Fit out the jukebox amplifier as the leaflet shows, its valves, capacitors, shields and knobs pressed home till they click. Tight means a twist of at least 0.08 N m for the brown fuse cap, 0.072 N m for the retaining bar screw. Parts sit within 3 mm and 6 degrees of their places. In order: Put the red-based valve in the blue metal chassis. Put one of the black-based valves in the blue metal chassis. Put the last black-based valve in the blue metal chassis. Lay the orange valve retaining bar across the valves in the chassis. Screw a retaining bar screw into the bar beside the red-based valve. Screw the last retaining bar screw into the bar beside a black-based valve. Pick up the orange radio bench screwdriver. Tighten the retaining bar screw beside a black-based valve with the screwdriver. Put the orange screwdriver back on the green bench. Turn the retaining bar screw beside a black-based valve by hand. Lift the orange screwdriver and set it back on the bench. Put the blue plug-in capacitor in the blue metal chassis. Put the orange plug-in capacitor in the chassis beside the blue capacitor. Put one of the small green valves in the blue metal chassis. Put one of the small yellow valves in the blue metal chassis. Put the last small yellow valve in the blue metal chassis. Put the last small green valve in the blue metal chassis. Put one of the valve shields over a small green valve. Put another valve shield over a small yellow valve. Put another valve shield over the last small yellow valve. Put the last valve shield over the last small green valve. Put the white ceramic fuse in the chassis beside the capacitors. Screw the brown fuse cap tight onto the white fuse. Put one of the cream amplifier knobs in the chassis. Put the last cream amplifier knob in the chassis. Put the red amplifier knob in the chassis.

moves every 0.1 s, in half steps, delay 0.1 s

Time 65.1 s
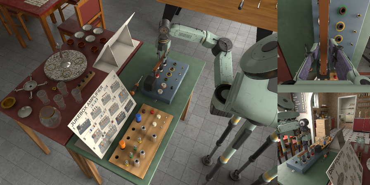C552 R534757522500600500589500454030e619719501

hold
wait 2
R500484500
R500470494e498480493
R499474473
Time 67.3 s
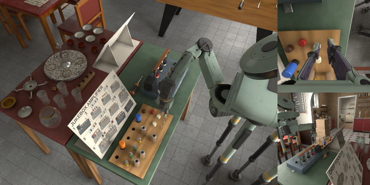C552 R532784425500600501587500451020e584717498

R499516460
R497508480
hold
hold
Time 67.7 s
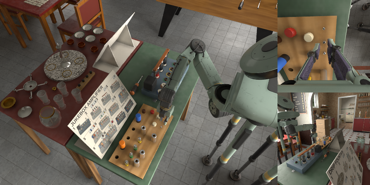C552 R532786419500600500587500451020e578717496

R500500500
R500502500
R500512500
R501524498
R501524498
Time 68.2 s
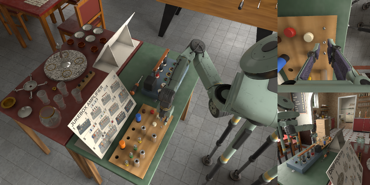C552 R532788419500600500587500451020e577718497

R500516500
R500506500
R500502500
R500500500500500500480
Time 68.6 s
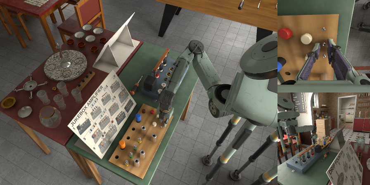C552 R532791419500600500587500451020e577719497

hold
hold
hold
hold
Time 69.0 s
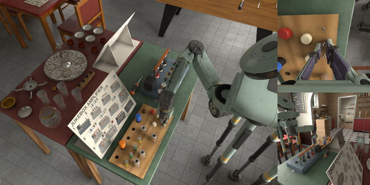C552 R532791419500600500587500451009e577719497

hold
hold
hold
hold
